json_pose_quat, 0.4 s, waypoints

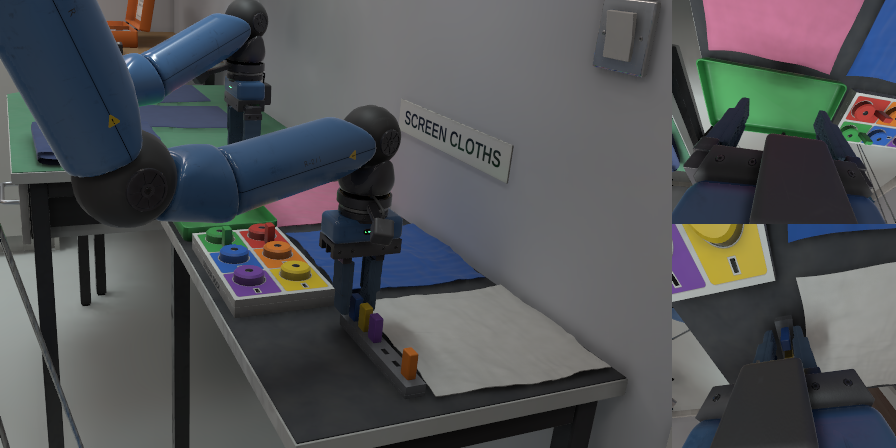R 515 -74 42, -1 0 -100, 100 2 -1, 27. L 492 407 130, 0 0 -100, 0 -100 0, 94. Base. Camera 127 -882 472, 38 86 -34, 92 -38 7
{"right": {"position": [0.515, -0.074, 0.042], "rotation": [0.002, -0.701, -0.713, 0.001], "gripper": 0.027}, "left": {"position": [0.492, 0.407, 0.130], "rotation": [0.000, 1.000, 0.000, 0.000], "gripper": 0.094}, "base": [0.000, 0.000, 0.000]}

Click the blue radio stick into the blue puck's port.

{"right": {"gripper": 0.000}}
